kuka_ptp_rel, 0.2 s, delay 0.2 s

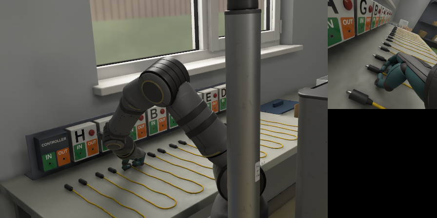R joints -44 30 -41 112 -40 38 145, 519 -59 -2, 45 -5 -89, -10 -99 0, 2, tips 15 28 90, 16 48 92, 5 37 63. Torso joints 448. Base. Camera -376 628 487, 70 -67 -25, -70 -71 -6

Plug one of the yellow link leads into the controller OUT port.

GRIP(0.0)
SET_thumb({thumb_x 0.0, thumb_y 5.9, thumb_z -1.2})
SET_index({index_x -0.5, index_y -0.7, index_z -1.9})
SET_middle({middle_x 0.0, middle_y 0.0, middle_z -2.1})
